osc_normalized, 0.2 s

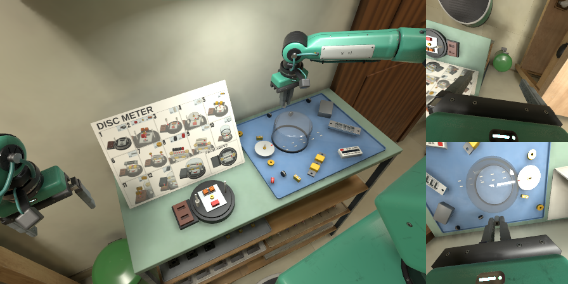R 617 -280 140, 0 0 -100, 8 100 0, 12. L 479 442 272, -1 -1 -100, 0 100 -1, 110. Base. Camera 109 242 763, 59 -26 -76, -48 -87 -7

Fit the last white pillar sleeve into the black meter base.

[-0.123, 0.274, 0.015, 0.000, 0.000, 0.000, 0.99, 0.000, 0.000, 0.000, 0.000, 0.000, 0.000, -1.00, 0.000, 0.000, 0.000]
